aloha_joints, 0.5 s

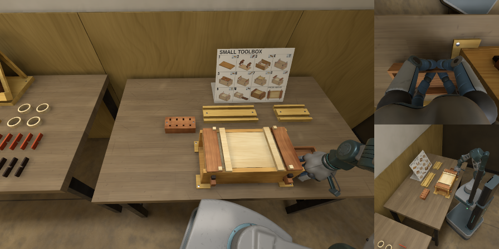R joints 84 -77 25 124 -7 24 -72, 438 -173 838, 15 9 -98, 37 92 14, 9, tips 0 -13 155, 13 0 156, 0 15 156, -15 0 155. Torso joints 584. Base. Head 22 54. Camera 8 190 1546, 54 22 -81, 37 -93 0
[1.468, -1.342, 0.429, 2.158, -0.120, 0.413, -1.252, 0.06, 0.000, -0.013, 0.155, 0.013, 0.000, 0.156, 0.000, 0.015, 0.156, -0.015, 0.000, 0.155, 0.584, 0.000, 0.000, 0.000, 0.383, 0.943]

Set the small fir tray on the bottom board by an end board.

[1.470, -1.341, 0.425, 2.158, -0.123, 0.415, -1.253, 0.13, 0.000, -0.019, 0.155, 0.019, 0.000, 0.156, 0.000, 0.020, 0.157, -0.020, 0.000, 0.156, 0.584, 0.000, 0.000, 0.000, 0.383, 0.943]
